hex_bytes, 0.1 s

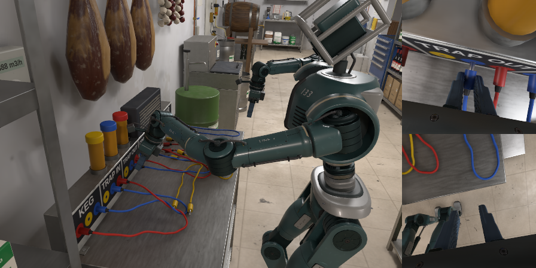R 242 507 1357, -14 99 2, 18 1 98, 32. L -207 581 985, -42 90 8, 19 0 98, 16. Base. Camera 647, 1 42 91, 100 -3 0

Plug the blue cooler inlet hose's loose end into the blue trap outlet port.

800800800800800800B4D81A7FF807800800800FF4800800800
